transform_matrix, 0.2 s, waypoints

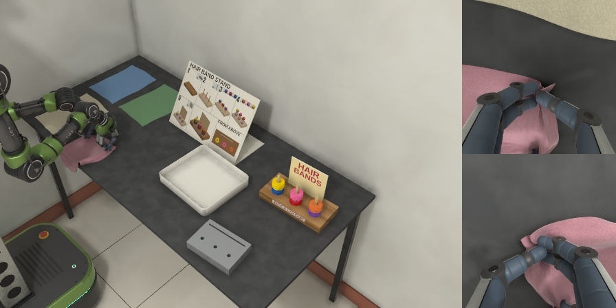R 485 -118 795, -6 1 -100, -99 9 6, 0, tips 0 1 138, 12 6 144, -12 8 144. L 469 19 794, -6 -1 -100, 100 6 -6, 0, tips 0 5 140, 12 -9 144, -12 -8 143. Base. Camera -278 -1570 2214, 53 50 -69, 69 -73 0
right matrix: -0.091 -0.994 -0.057 0.485 -0.996 0.091 0.008 -0.118 -0.003 0.057 -0.998 0.795; gripper: 0.000; thumb: 0.000 0.001 0.138; index: 0.012 0.006 0.144; middle: -0.012 0.008 0.144
left matrix: -0.056 0.997 -0.060 0.469 0.998 0.055 -0.012 0.019 -0.008 -0.061 -0.998 0.794; gripper: 0.000; thumb: 0.000 0.005 0.140; index: 0.012 -0.009 0.144; middle: -0.012 -0.008 0.143
base: 0.000 0.000 0.000

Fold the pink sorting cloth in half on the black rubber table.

right matrix: -0.086 -0.995 -0.049 0.486 -0.996 0.085 0.007 -0.119 -0.003 0.050 -0.999 0.796; thumb: 0.000 0.020 0.125; index: 0.012 -0.017 0.131; middle: -0.012 -0.017 0.131
left matrix: -0.056 0.997 -0.048 0.470 0.998 0.056 -0.005 0.020 -0.003 -0.048 -0.999 0.796; thumb: 0.000 -0.019 0.124; index: 0.012 0.012 0.133; middle: -0.012 0.014 0.132
